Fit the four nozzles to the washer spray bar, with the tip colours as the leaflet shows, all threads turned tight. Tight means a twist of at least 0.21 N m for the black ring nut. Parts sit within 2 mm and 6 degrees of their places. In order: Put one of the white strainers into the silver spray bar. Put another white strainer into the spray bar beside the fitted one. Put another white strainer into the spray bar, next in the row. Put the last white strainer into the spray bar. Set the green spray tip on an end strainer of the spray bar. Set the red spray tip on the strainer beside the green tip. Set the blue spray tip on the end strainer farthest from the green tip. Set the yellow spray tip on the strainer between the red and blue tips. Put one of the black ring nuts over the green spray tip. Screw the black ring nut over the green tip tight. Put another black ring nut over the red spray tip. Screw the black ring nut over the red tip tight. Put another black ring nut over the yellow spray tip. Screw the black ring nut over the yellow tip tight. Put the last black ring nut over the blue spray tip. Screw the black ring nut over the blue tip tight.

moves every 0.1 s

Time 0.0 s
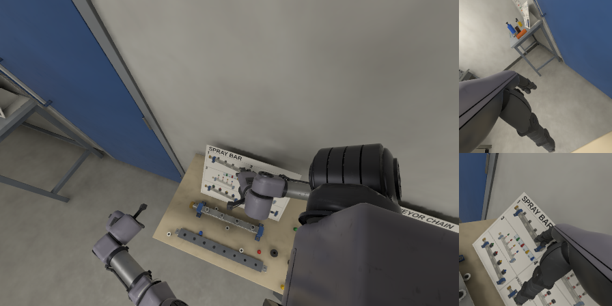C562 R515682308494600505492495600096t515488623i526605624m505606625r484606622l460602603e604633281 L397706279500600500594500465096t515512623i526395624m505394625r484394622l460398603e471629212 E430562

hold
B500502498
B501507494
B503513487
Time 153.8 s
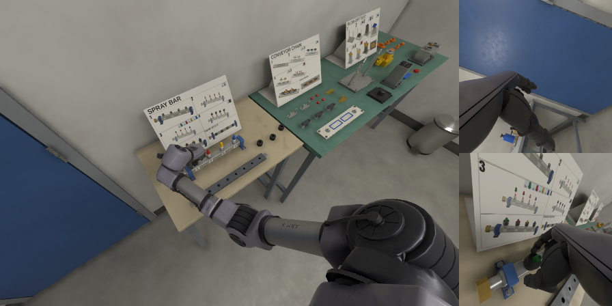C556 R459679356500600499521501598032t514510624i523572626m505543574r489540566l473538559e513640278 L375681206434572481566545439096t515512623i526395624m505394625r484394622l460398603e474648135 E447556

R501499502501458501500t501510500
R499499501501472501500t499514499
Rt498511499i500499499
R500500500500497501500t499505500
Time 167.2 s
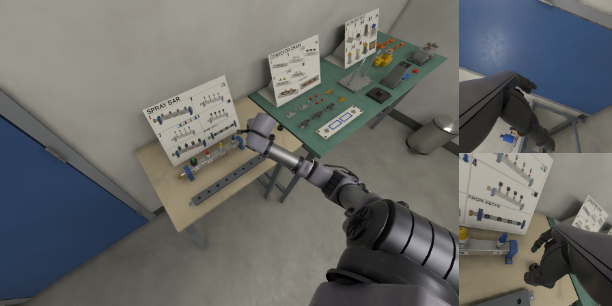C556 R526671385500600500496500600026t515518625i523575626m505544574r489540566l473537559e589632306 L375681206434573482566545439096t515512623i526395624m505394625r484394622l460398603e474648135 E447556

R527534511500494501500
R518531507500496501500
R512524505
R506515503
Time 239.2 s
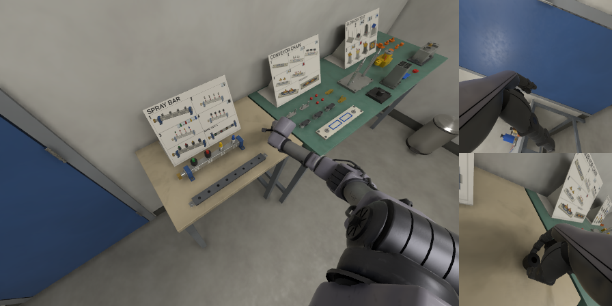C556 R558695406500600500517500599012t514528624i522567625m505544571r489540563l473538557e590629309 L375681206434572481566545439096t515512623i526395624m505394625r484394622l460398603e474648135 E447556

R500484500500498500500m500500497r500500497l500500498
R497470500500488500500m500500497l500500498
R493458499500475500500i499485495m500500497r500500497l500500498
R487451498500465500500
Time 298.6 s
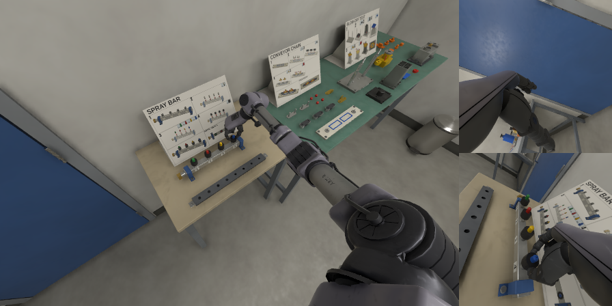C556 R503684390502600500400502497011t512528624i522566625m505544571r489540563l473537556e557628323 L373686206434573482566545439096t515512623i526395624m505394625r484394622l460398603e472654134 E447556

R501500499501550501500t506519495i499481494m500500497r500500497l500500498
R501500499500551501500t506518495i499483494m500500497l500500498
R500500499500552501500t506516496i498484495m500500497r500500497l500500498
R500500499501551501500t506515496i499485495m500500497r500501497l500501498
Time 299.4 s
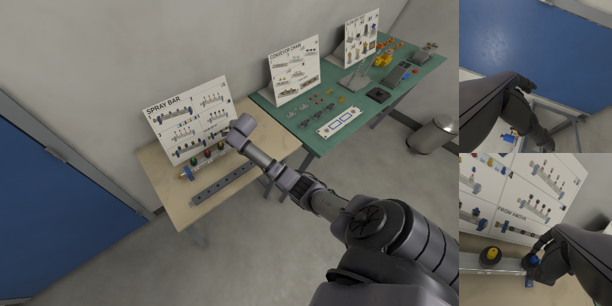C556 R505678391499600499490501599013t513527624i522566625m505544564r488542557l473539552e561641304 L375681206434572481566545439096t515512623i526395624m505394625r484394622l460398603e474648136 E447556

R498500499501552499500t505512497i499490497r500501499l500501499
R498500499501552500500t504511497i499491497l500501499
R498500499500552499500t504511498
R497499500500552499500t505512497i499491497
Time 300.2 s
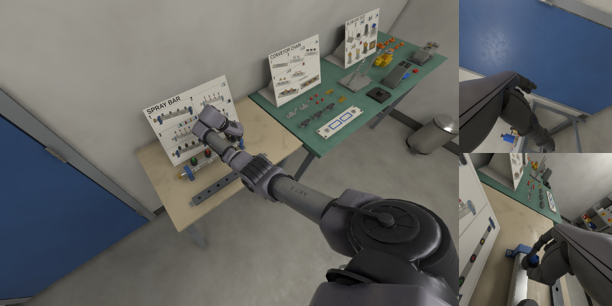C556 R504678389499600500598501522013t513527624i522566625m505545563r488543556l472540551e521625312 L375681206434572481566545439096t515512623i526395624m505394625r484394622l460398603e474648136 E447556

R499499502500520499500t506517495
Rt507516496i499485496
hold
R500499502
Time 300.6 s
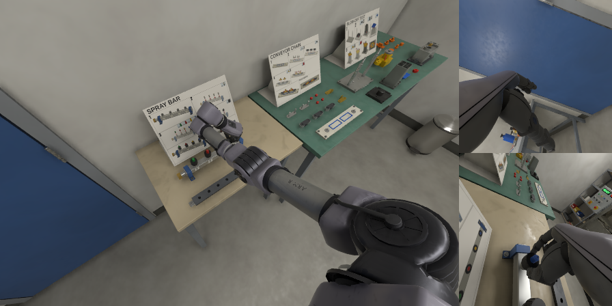C556 R504678389500600499599500511013t513527624i522566625m505545563r488543556l472540551e516617315 L375681206434572481566545439096t515512623i526395624m505394625r484394622l460398603e474648136 E447556

Rt506514497i499486496
Rt504510498i499490497
R500499502501496500500t502504499i500497499
R500499501501489500500t500500499i500501500
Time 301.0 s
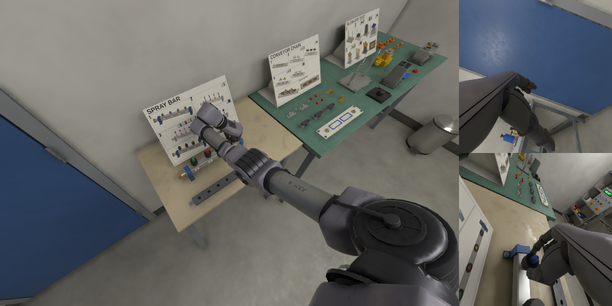C556 R504678389500600500599500515014t513526624i522567626m505545563r488543556l472540551e517618315 L375681206434572481566545439096t515512623i526395624m505394625r484394622l460398603e474648135 E447556

R500499501500481500500t500499500
R500500502500472500500
R501500501500462500500t500499500i500501500
R502501500500454500500t500498500i500502500
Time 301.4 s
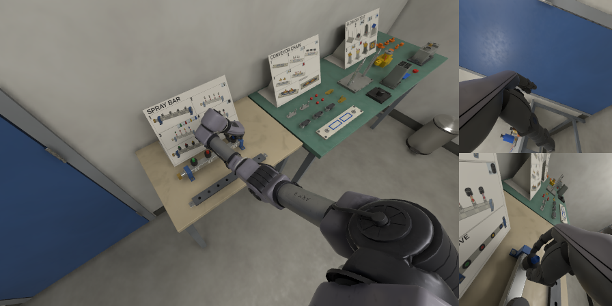C556 R504684389500600500586500551016t513525624i522568626m505545563r488543556l472540551e526637307 L373686206434573482566545439096t515512623i526395624m505394625r484394622l460398603e472654135 E447556

R502501501500449500500
R501500501500449500500t500499500
R500500501500450501500m500499504r500499504l500499503
R499500502500449501500t501500500m500498507r500498506l500499504
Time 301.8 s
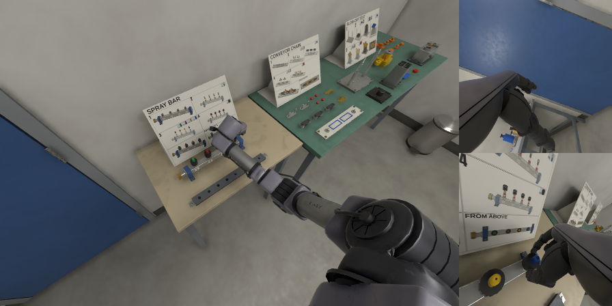C556 R505678390501600500519500598018t513523624i523570626m505544565r488542558l472539552e547642302 L375681206434573482566545439096t515512623i526395624m505394625r484394622l460398603e474648135 E447556

R500500502500449501500m500498508r500497507l500499504
R500500502500449501500m500500506r500499505l500499505
R499500501499450501500m500501504r500500504l500499504
R499499501499450501500t501500500m500501503l500499504
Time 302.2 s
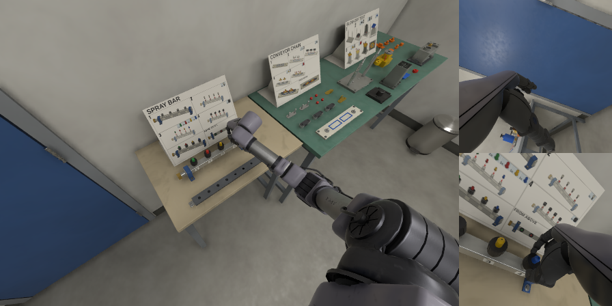C556 R504678390502600500446501584018t514523624i523570626m505543573r489540565l473538558e566639306 L375681206434573482566545439096t515512623i526395624m505394625r484394622l460398603e474648135 E447556

R499499501499450501500r500500502
R499500502499450501500
R499500502499449501500
R499499502498450501500
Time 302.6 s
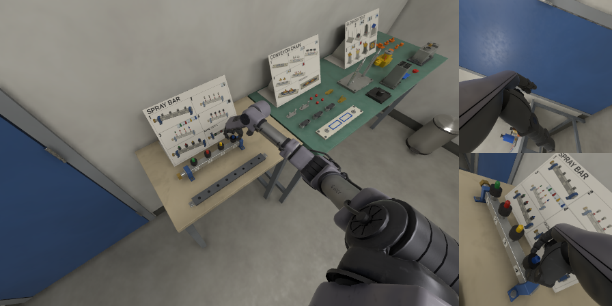C556 R504679391502600501403501525018t515523624i523570626m505544574r489540566l473538559e571630316 L375681206434572481566545439096t515512623i526395624m505394625r484394622l460398603e474648135 E447556

R499499501498450501500
R498498501498453501500
R498498499499462501500
R498498498499473501500
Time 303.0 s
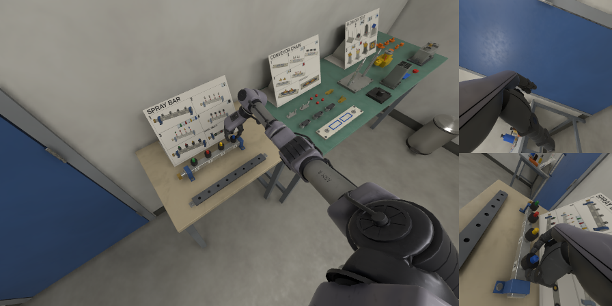C556 R503684390499600502406500465018t515523624i523570626m505544574r489540566l473538559e551625325 L373686206433572482565545439096t515512623i526395624m505394625r484394622l460398603e472654135 E447556

R500500499499480499500
R499500498498484499500
hold
R499499498
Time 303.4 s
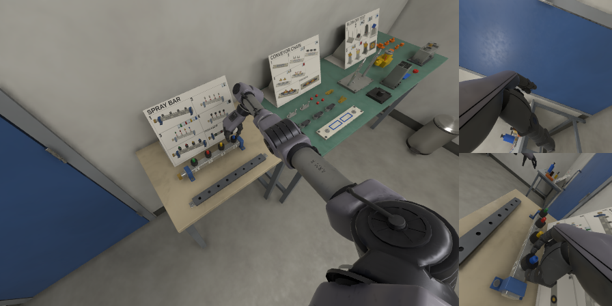C556 R503684390499600500414499449019t515523624i523570626m505544574r489540566l473538559e538612331 L373686206433572482565545439096t515512623i526395624m505394625r484394622l460398603e472654135 E447556

R501501498500500499500
R500500499
hold
hold
hold
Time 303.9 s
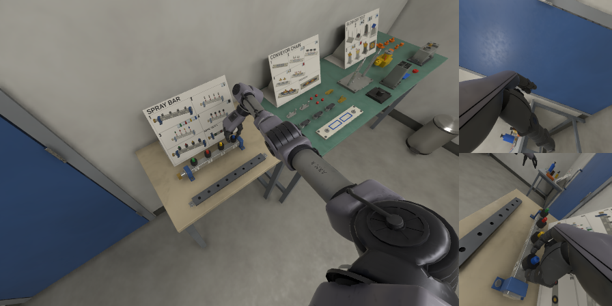C556 R503678390500600500414500448019t515523624i523570626m505544574r489540566l473538559e539608331 L375681206434572481566545439096t515512623i526395624m505394625r484394622l460398603e474648135 E447556

R500500501500505500500t500502500i500497500
R500500502500511500500t500504500i500495500
R502501500500518500500i500496499
R501501500500526501500t501515497i499486496m500500498r500500498l500500498
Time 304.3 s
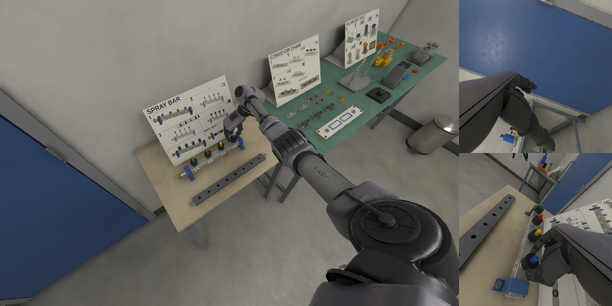C556 R503678391501600500408501462015t515525624i522567626m505544574r489540566l473538559e548616328 L375681206434573482566545439096t515512623i526395624m505394625r484394622l460398603e474648135 E447556

R502501500500537501500t502523493i498478492m500500497r500500497
R501501500500547500500i498479492m500500497l500500497
R501500499500551501500m500500497r500500497
R501500500501552502500t505519495i498481494m500500497r500500497l500500498
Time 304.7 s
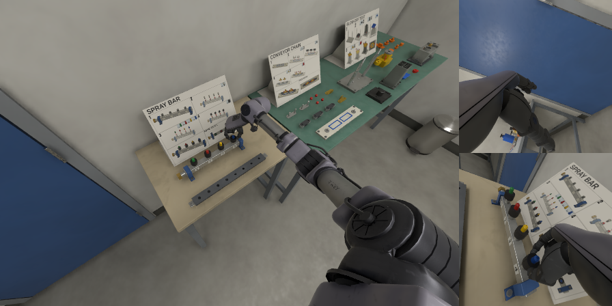C556 R504678391501600499403501524012t512528624i522566625m505544571r489540563l473538556e569628318 L375681206434573482566545439096t515512623i526395624m505394625r484394622l460398603e474648135 E447556

R500500500501551501500t506517495i498482494m500500497l500500498
R500500499501552500500t507516496i499484495m500500497r500500497l500500498
R500500499501551500500t506514496i499485495m500500497l500501498
R500500499501552500500t506512497i499487496m500500497r500501497l500501498
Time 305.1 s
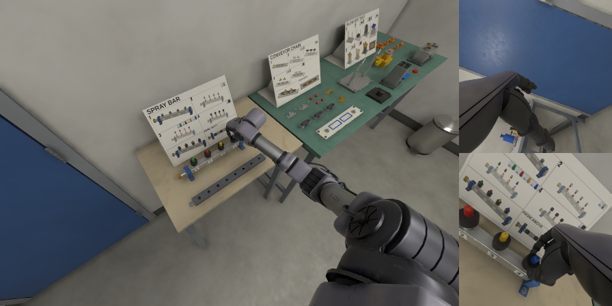C556 R504678391500600499446501584012t513528624i522566625m505544567r489540559l473538554e569637308 L375681206434573481566545439096t515512623i526395624m505394625r484394622l460398603e474648135 E447556

R500500499501552500500t505511498i499488497m500500497l500501498
R500500499501552499500i499489497r500501498l500501498
R499500499500552499500t503511498m500501498r500501498
R499500499500551499500t502510498i499489497l500501499
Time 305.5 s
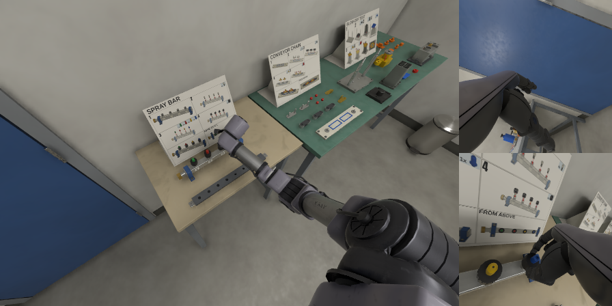C556 R505678390499600499519501598013t515527624i522566625m505544564r488542557l472539552e551642302 L375681206434572481566545439096t515512623i526395624m505394625r484394622l460398603e474648136 E447556

R499500499500551499500t502509497i499490497r500501499
R498500499500552498500t503509498i499491498
R498500499500552498500t503508498i499492498r500501500
R498500499500551499500t503511497i499490497
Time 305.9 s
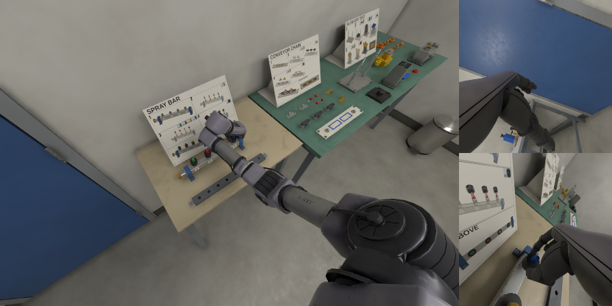C556 R505678390499600500581501558014t514526624i522566625m505545563r488543556l472540551e530634307 L375681206434572481566545439096t515512623i526395624m505394625r484394622l460398603e474648136 E447556

R498500499500544499500t504512497i499489497
R499499500499535499500
R499499500499521499500t504513497i499487496
Rt504514497
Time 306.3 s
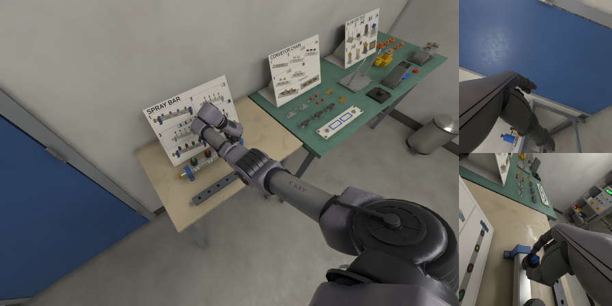C556 R504684389499600500599501511014t514527624i522566625m505545563r488543556l472540551e516624314 L373687206433572482565545439096t515512623i526395624m505394625r484394622l460398603e472654135 E447556

hold
hold
R500499500500495500500t503510498i499490497
R500499500500489500500t501503499i500497499
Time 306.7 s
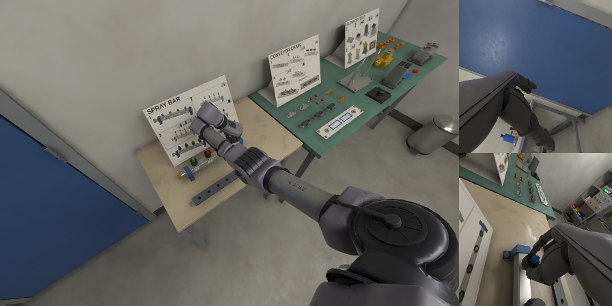C556 R504678389500600500599500514013t515527624i522566625m505545563r488543556l472540551e517619314 L375681206434572481566545439096t515512623i526395624m505394625r484394622l460398603e474648135 E447556

R501500500500481500500t500499500i500501500
R500500501500472500500
R501500501500462500500t499499500
R501501501500454500500t499499500i500500499
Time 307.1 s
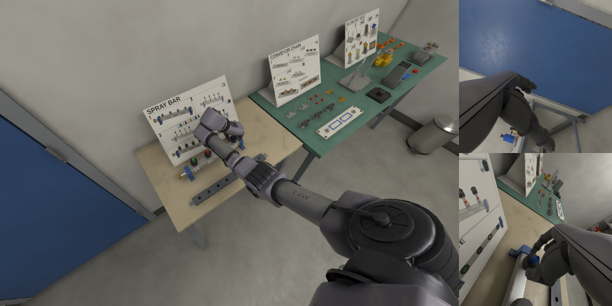C556 R504684389500600500586500551016t515525624i522568626m505545563r488543556l472540551e526637307 L373686206434573482566545439096t515512623i526395624m505394625r484394622l460398603e472654135 E447556

R502501500500450500500t499498500i500501500
R501501501500448500500
R500500501500449500500t500499500
R499500502500450501500m500499503r500499502l500499502
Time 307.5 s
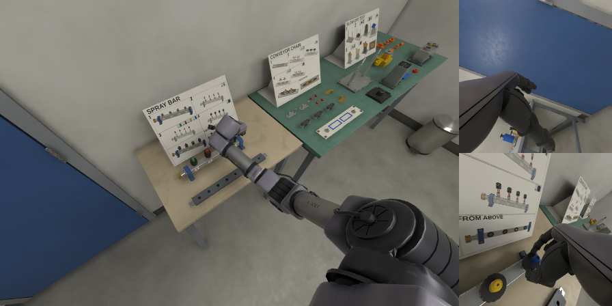C556 R505678390501600500528500596018t514523624i522569626m505545563r488543556l472540551e547642302 L375681206434573482566545439096t515512623i526395624m505394625r484394622l460398603e474648135 E447556

R500500502500449501500m500500506r500498506l500499504
R500500501500449501500t501500500m500500506r500497507l500499504
R499500501499450501500m500500506r500498506l500499505
R499500501499450501500i500501500m500499505r500499504l500499504
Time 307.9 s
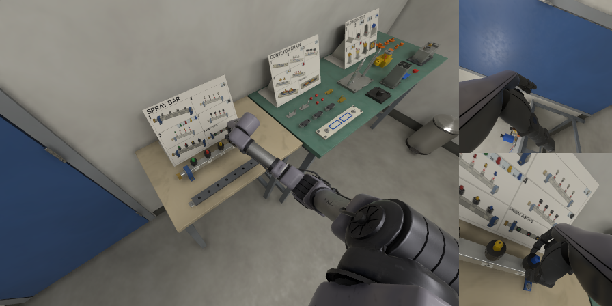C556 R504678390502600500455501589018t515523624i522569626m505544569r489540563l473539556e566639306 L375681206434573482566545439096t515512623i526395624m505394625r484394622l460398603e474648135 E447556

R500500502499449502500m500499504r500500503l500499504
R500500502499449502500m500500503
R499499502499450501500
R499499501498450501500
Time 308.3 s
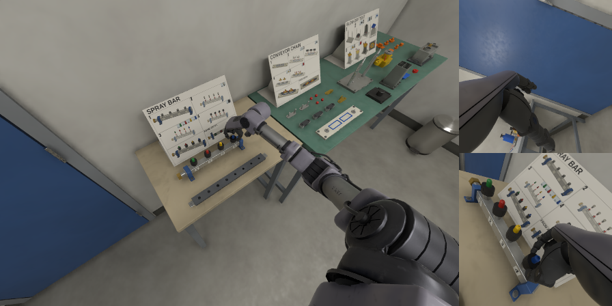C556 R504679391501600501406501534018t515523624i523570626m505544574r489540566l473538560e571630316 L375681206434572481566545439096t515512623i526395624m505394625r484394622l460398603e474648135 E447556

R499499501498450501500
R499499501499453501500
R498499499499462501500
R498499498498474500500
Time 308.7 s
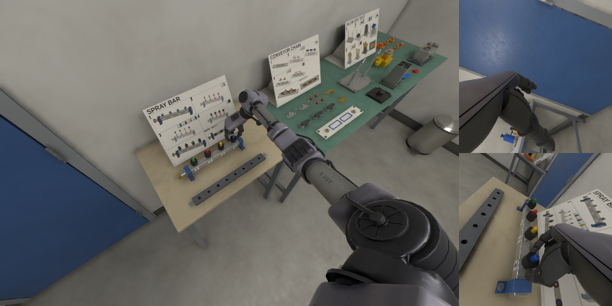C556 R504678391499600501405500469019t515523624i523570626m505544574r489540566l473538560e552619326 L375681206433572481566545439096t515512623i526395624m505394625r484394622l460398603e474648135 E447556

R499500499498482499500
R499499498499485499500
R499498498499490499500
Re488485504
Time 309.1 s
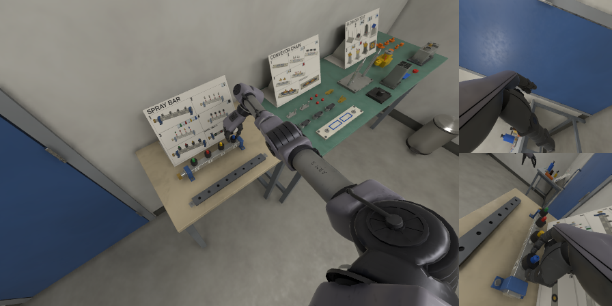C556 R503684390500600500414500449019t515523624i523570626m505544574r489540566l473538560e538612331 L374687206433572482565545439096t515512623i526395624m505394625r484394622l460398603e472654135 E447556

R499499499e499498499
Re502502498
hold
hold
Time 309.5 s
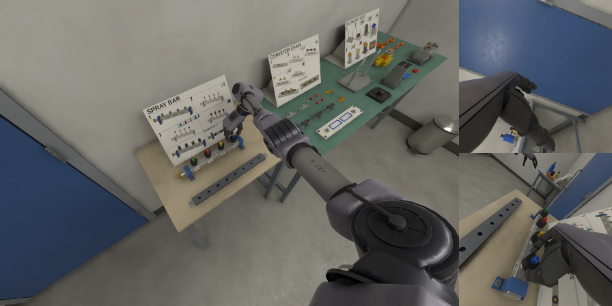C556 R503678391500600500415500448019t515523624i523570626m505544574r489540566l473538560e538605332 L375681206434572481566545439096t515512623i526395624m505394625r484394622l460398603e474648135 E447556

R500500500500501500500
R500501501500505500500t500504500i500496500
R501501501500511500500t500504499i500496499
R501501500500518500500t501515497i499485496m500500498r500500498l500500498
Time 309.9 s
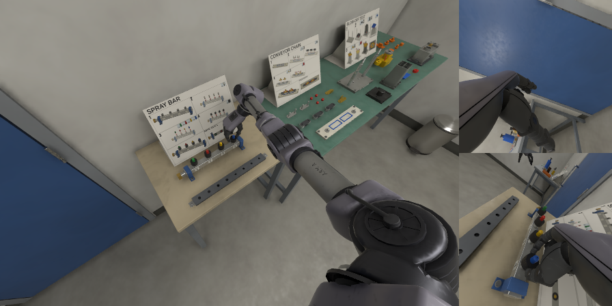C556 R503678391501600500412500453017t515524624i522568626m505544574r489540566l473538560e543612330 L375681206434572481566545439096t515512623i526395624m505394625r484394622l460398603e474648135 E447556

R501501499500526500500t502525492i498477491m500500497r500500497
R501500500500537501500t503526491i498475490m500500497l500500497
R501500500501547501500i498477491m500500497r500500497
R501500500501550501500t506525492i498476491m500500497r500500497l500500498
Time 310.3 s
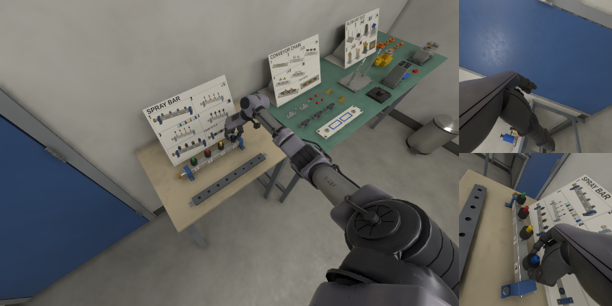C556 R504678391502600500400502505011t512528623i522565625m505544571r489540562l473538557e564625321 L375681206434573482566545439096t515512623i526395624m505394625r484394622l460398603e474648135 E447556

R501500500501552501500t507523493i498478492m500500497l500500498
R500500500501551501500t508521494i499479493m500500497r500500497l500500498
R500500500501551501500t508518495i499482494m500500497l500500498
R500500500501551501500t507515496i499485495m500500497r500501497l500501498
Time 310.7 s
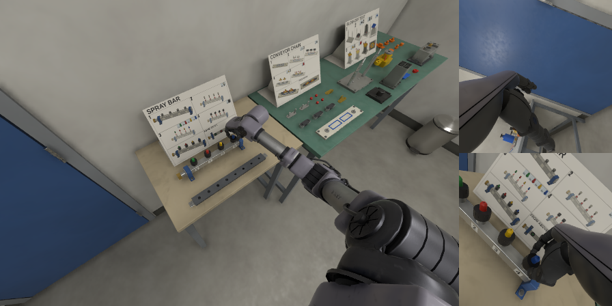C556 R504678391500600499431501572012t512528624i522566625m505544567r489540559l473538554e571635310 L375681206434573481566545439096t515512623i526395624m505394625r484394622l460398603e474648135 E447556

R500500500501551500500t506512497i499487496m500500497l500501498
R500500499501551499500t505511498i499489497m500500497l500501498
R500500499501552499500t505510498i499490497m500501498r500501499l500501498
R499500499500552499500t504511498i499489497
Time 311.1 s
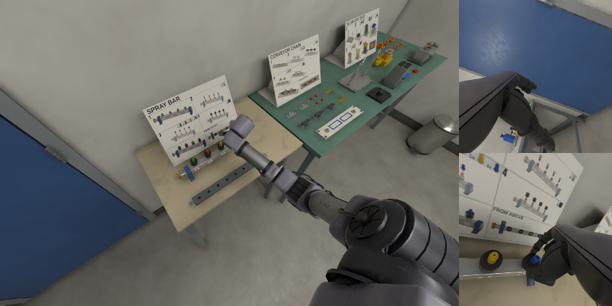C556 R505678390499600500499500600013t515527624i522566625m505544563r488541557l473539552e557642303 L375681206434572481566545439096t515512623i526395624m505394625r484394622l460398603e474648135 E447556

R499500499500553499500t504511497m500501499r500501499l500501499
R499500499500551499500
R498500499500552499500
R498500499500552498500
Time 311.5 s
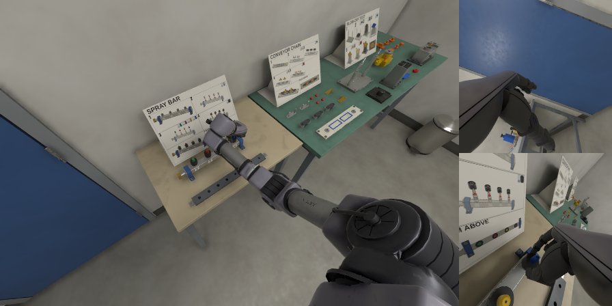C556 R505678390498600500569501573014t515526624i522566625m505545563r488542556l472540551e535637304 L375681206434572481566545439096t515512623i526395624m505394625r484394622l460398603e474648136 E447556

R498500499499550498500t504514497i499487496r500501500
R498500500499543499500t504516496i499486495
R499499500500535499500
R499499499500521499500
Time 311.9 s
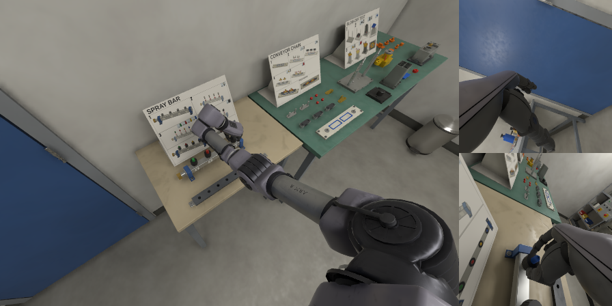C556 R504678390499600501599501517014t514527624i522565625m505545563r488543556l472540551e518621313 L375681206434572481566545439096t515512623i526395624m505394625r484394622l460398603e474648135 E447556

Rt505516496i499486496
Rt505517495i499484495
hold
Rt503513497i499488496
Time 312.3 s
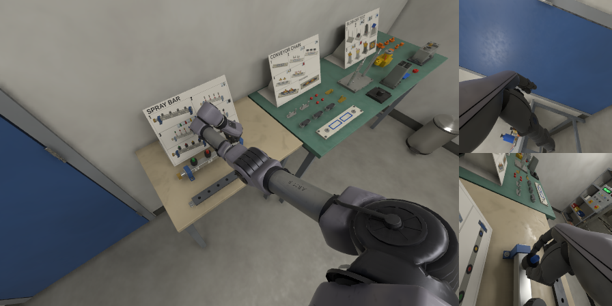C556 R504678389500600500599500511013t515527624i522566625m505545563r488543556l472540551e516617315 L375681206434572481566545439096t515512623i526395624m505394625r484394622l460398603e474648135 E447556

R500499500499495500500t501504499i500496499
R501499501499489500500t500499500i500501500
R501500501500481500500
R501500501500472500500t500499500
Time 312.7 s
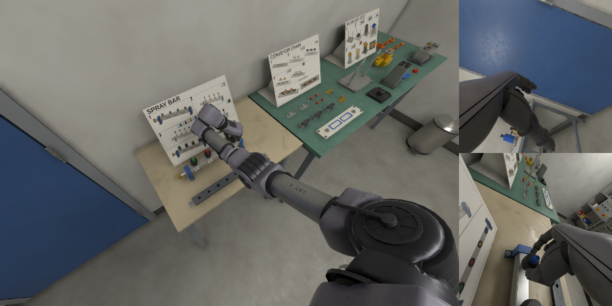C556 R504678390500600500597500526016t515525624i522568625m505545563r488543556l472540551e520623312 L375681206434572481566545439096t515512623i526395624m505394625r484394622l460398603e474648135 E447556

R501501500500461500500i500501500
R501501500500454500500t500499500
R501501500500450500500
R501500501500449500500
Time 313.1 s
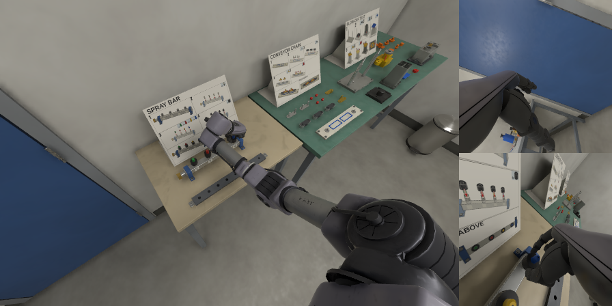C556 R504678390501600499562500579018t515524624i522569625m505545563r488543556l472540551e536638304 L375681206434573481566545439096t515512623i526395624m505394625r484394622l460398603e474648135 E447556

R500500502500449501500m500500501
R500500502500448501500m500499505r500498504l500499503
R500500501500449501500t500499500m500499506r500497506l500499504
R499500501500450502500m500500506r500498506l500499504
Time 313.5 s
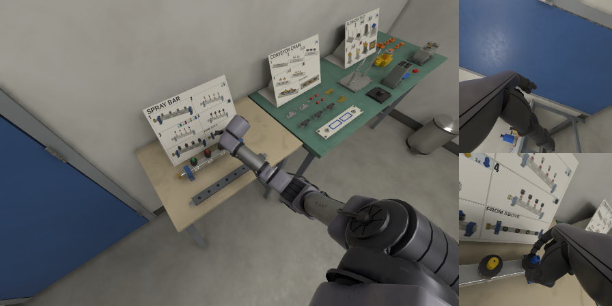C556 R505678390502600500500500600018t515524624i522569625m505544565r488542558l472539552e557642303 L375681206434573482566545439096t515512623i526395624m505394625r484394622l460398603e474648135 E447556

R499500502499449502500m500500505r500499505l500499504
R499500502499449501500m500499504l500499504
R499500501499449501500i500501500m500499504r500500503
R499499501499450502500l500499502
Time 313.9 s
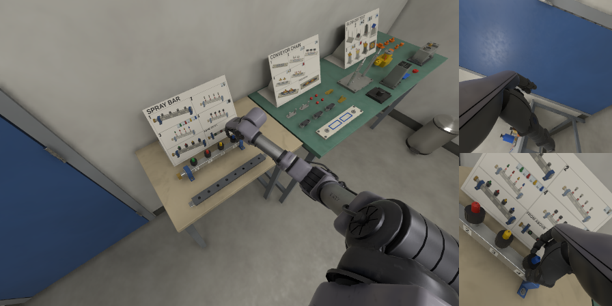C556 R504679390502600500425501567018t515523624i522569625m505543572r489540564l473538558e571635311 L375681206434573482566545439096t515512623i526395624m505394625r484394622l460398603e474648135 E447556

R499499501499449502500
R499499502499450501500m500500501r500500501l500500501
R499499502498451501500
R498499501498452501500
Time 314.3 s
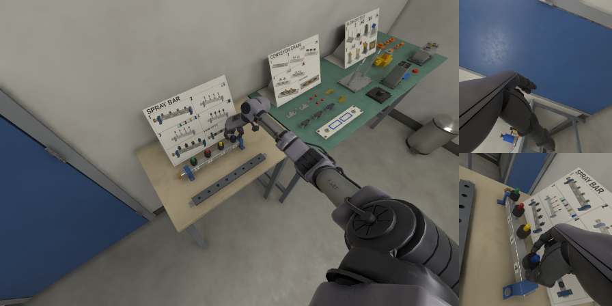C556 R504679391501600501400501498018t515523624i523570625m505543574r489540566l473538559e563625322 L375681206434572481566545439096t515512623i526395624m505394625r484394622l460398603e474648135 E447556

R498498499499464501500
R498498497499478500500
R500500498499485499500
R499500500499487500500
